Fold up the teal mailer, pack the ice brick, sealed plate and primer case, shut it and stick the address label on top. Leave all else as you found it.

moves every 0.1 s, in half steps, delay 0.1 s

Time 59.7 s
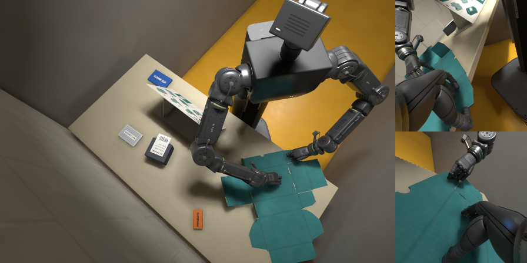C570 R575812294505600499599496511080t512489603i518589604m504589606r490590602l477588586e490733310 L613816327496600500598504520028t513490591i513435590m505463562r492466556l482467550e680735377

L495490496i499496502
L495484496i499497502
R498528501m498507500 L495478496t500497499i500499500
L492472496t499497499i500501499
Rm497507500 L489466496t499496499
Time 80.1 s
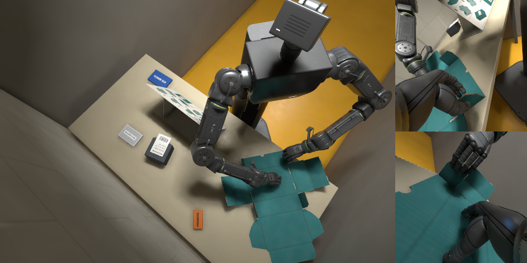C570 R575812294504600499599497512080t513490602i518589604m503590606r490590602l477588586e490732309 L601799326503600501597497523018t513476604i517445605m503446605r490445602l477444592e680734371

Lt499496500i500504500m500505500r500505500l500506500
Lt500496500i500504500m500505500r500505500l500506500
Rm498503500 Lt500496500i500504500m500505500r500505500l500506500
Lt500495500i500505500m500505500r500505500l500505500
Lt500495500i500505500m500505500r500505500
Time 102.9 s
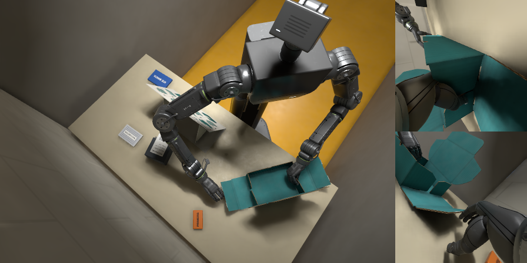C570 R507805276531590469562456435055t513505605i517573606m504574605r489574602l477576591e451721345 L607808289528564429596485524000t513465604i517455606m501458605r490460602l478461591e662751379

R502498503i501500499
hold
hold
hold
R518494497494486495500 Lt506463475i498524487m503509495l500501500
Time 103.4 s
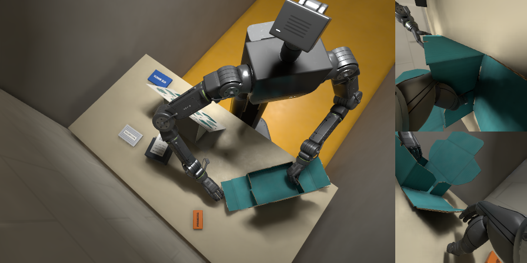C570 R507805277531590469562456435056t512505605i518573605m504574605r489574602l477576591e451721345 L607807289528564429596485524000t513465604i517455606m501458605r490460602l478461591e662751379

R534490492488474487500 Lt505466478i498522488m503508495
R547488490484462482500 Lt504468481i498520490m502508496r500503498
R550488490484458479500i500500501 Lt504470483i498519491m499507496
R548484494485458476500 Lt503471484i498518491
R546482498486460475500 Lt503472485i498518492r501502499
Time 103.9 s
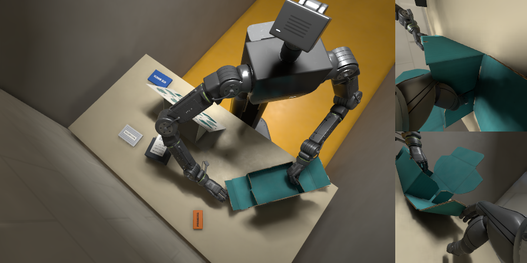C570 R513803275545584469567445450056t512505605i518573605m504574605r489574602l477576591e454723339 L608807289528564428596485524000t514466604i518455606m505457605r490460601l478462592e662751379

R546480501486460475500 Li498517492
R548478501486460475500 Lt503473486m499506496l500499500
R555476504490458477500i500501500 Lr500502499
R565474507493460480500
R572476509494468479500 Lt503474486m501506497
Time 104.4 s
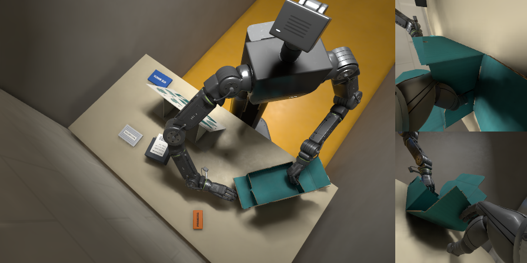C570 R524799275567570478567429477055t512505605i517572606m504574605r489574602l477576591e462728331 L607807289528564428596485524000t514466604i518455606m503457604r490460601l478461591e662751380

R574478512495478476500
R576484515495486474500 Lt503474487
R574488515496488478500 Lm500506497
R565488514499486498500i501501499
R550488510503484520500e494472472
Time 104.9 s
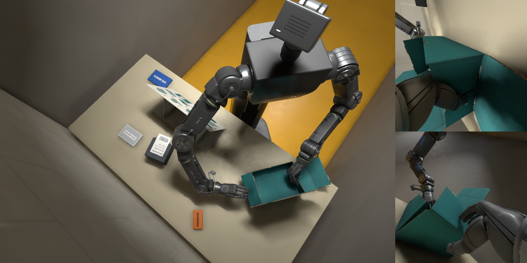C570 R539794277581557488556418491056t512505605i517573606m504574605r489574602l477576591e471734326 L607807289528564428596485524000t513466604i518455606m504457605r490460601l478461592e662751380

R543486508503482538500
R539488509503482545500
R540490510501486549500
R540492510503490550500
R543496511500492550500i500500501
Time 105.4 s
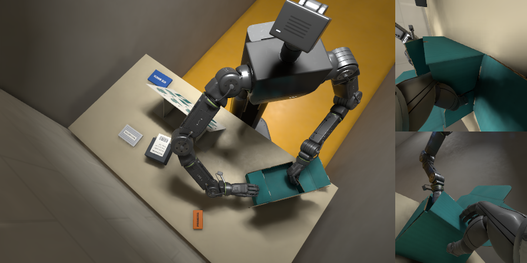C570 R548793279570572498572430497056t512505605i518575605m504574605r489574602l477576591e469726320 L607808289528564429596485524000t513466604i518455606m504457604r490460601l478461592e662751380

R540500510500494550500t500502500i500498501m500499500r500499500l500498500
R532508506499492548500t500505500i500495501
R518516501500490547500t501511500i499492500m500497500r500496500l500496500 L504510502
R507520500499486536500t501519498i499488499m500495499r500497500 L504508502
R500520500498484527500t501515499i500492499m500496500r500494500l500495500 L504504502
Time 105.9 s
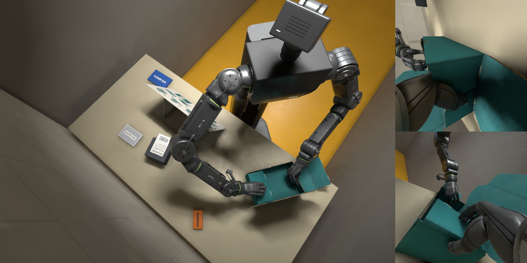C570 R554794281537593502593463502051t513508605i518571606m504572605r489572602l477573591e471714309 L607807289528564429596485524000t513466604i518455606m504457604r490460601l478461592e662751380

R498520501494484515500t501515498i500492499m500493500r500494500l500494500 L504502502
R498520501489486508500t501509499m500494500r500492500l500493500 L504500502
R497520502481488502500t500503500i500497500m500496500 L502500503
R497520502476488498500t500501500m500498500 L501500502
R494520502471490494500t500504500i500495500m500497500r500497500l500497500
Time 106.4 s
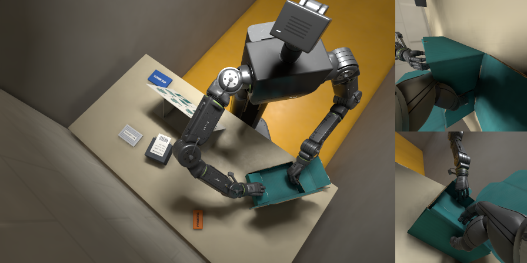C570 R553798280525597499596475513035t513517604i517563605m504566605r489563602l477565591e476711305 L608807289528563427596485524000t513466604i518455606m504457605r489460602l478461592e662751381

R493520498468492494500t500505499m500497500r500496500l500496500 L501502502
R492522496467498492500m500497500r500496500l500496500
R494524495467504492500t500505500i500495500m500497500r500496500l500496500
R495522494470506493500t500505500m500497500r500497500l500497500
R494522492475506494500t500505499i500493499m500497500r500497500l500497500
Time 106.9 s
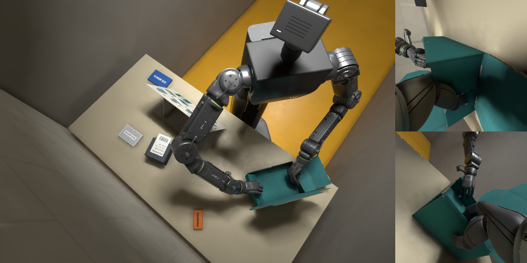C570 R552802279529594481594476523029t513520604i517561605m504562605r489559602l477560591e472717310 L608807289528562427596485524000t513466604i518455606m504457605r489459602l478461592e662751381

R493520490482506496500t500507498i500492498m500496499l500497500
R491520492490504497500t500507498i500491498m500496499r500497499l500497500
R490520493t501508498i500491498r500496499
R488520494i499491498m500496499
R489518496t501507498i499491498r501496499
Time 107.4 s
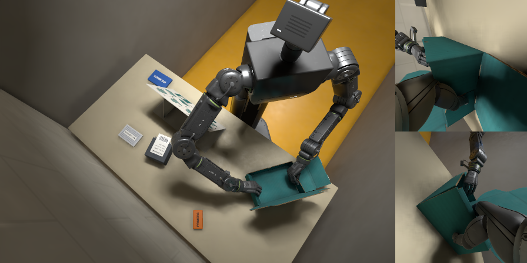C570 R552805277531589467594475523019t512526603i518557605m504558604r489557602l476556592e471723316 L608807289528562427596485524000t513466604i518455606m504457605r489459602l478461592e661751381

Rt501507499i499490498m500496500r501495499l501498500
Rt501507499
Rt502508498i500490497m500496499
Rt502510497i500489497m500495498r500495499
Rt502511497i500489497m500494499l500496499
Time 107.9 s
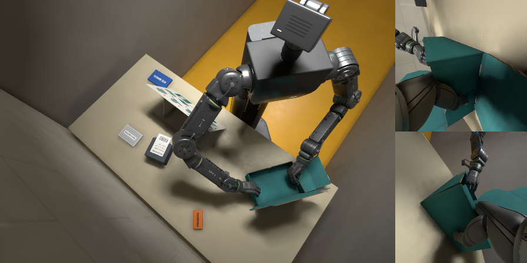C570 R551807277531589467594475523013t512529602i517554605m504556605r490556602l477557592e471724316 L608807289528562427596485524000t513466604i518455606m504457605r489459602l478461592e661751381

Ri500489497r500494498
Rt502512496i500489497m500495499
Rt503514495i500488496m500494498r501494498
Rt503515495i499488496l501496500
R494510499t503513496i499489497r501495499
